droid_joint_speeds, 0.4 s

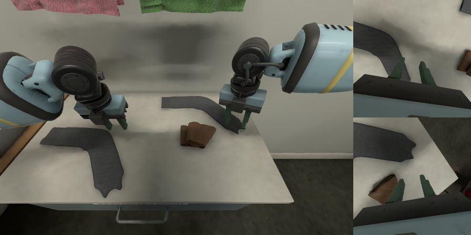R joints 139 36 -106 101 -78 90 -87, 508 -197 881, -8 -14 -99, -52 -84 16, 41. L joints 113 45 -72 117 81 -100 70, 489 194 883, 14 0 -99, 1 -100 0, 39. Torso joints 323. Base. Head 0 48. Camera 219 0 1221, 67 0 -74, 0 -100 0

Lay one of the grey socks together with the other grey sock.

[-0.09, 0.10, -0.01, -0.08, -0.08, -0.17, 0.15, 0.65, -0.01, -0.35, -0.07, -0.47, -0.26, 0.11, -0.14, 0.65, 0.000, 0.000, 0.000, 0.000, 0.00, 0.00]
